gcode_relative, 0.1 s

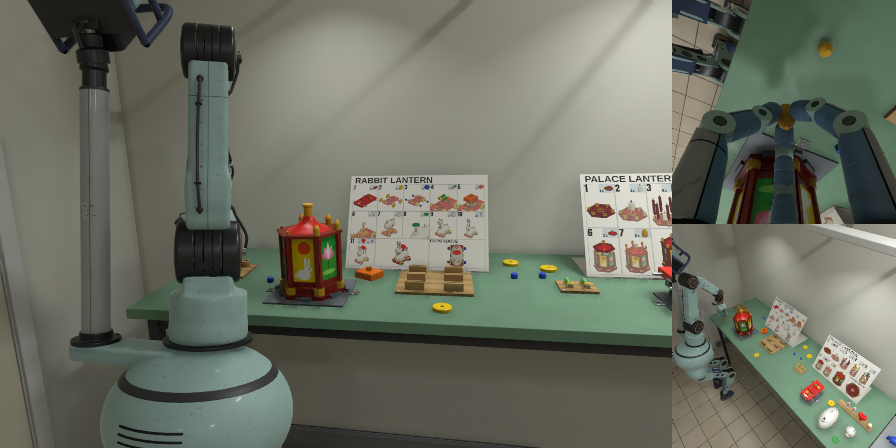R 264 139 903, 0 1 -100, 100 1 0, 10, tips 0 -11 146, 12 7 146, -12 7 146. Base. Camera -889 -477 1274, 94 25 -21, 25 -97 -4

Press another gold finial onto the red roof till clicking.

G91 G1 X7.6 Y-16.1 Z14.4 A0.3 B0.1 C-3.7 S19.6
